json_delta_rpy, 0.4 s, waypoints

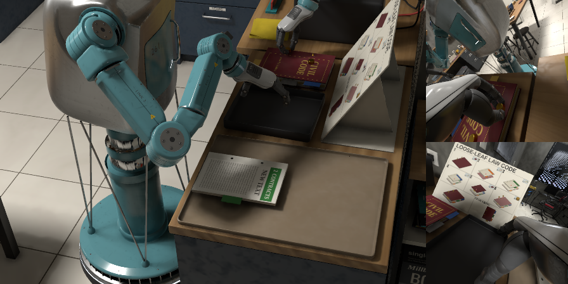R 443 -20 103, 1 33 -94, 100 -3 0, 96, tips 15 -12 123, 21 106 124, 4 106 125. L 431 330 46, -1 1 -100, 59 81 0, 9, tips 11 -35 123, 24 -58 125, 6 -61 125. Base. Camera 806 -1446 1143, -27 73 -63, 95 30 -5

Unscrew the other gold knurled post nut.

{"right": {"position": {"x": 0.1, "y": -0.2, "z": 0.9}}, "left": {"position": {"x": -0.3, "y": -0.5, "z": 0.2}, "rotation": {"roll": -0.2, "pitch": -0.5, "yaw": 51.0}, "grip": 0.00, "thumb": {"thumb_x": 5.3, "thumb_y": -10.9, "thumb_z": -3.4}, "index": {"index_x": -1.3, "index_y": 4.1, "index_z": -1.8}, "middle": {"middle_x": -0.2, "middle_y": 6.4, "middle_z": -2.7}}}
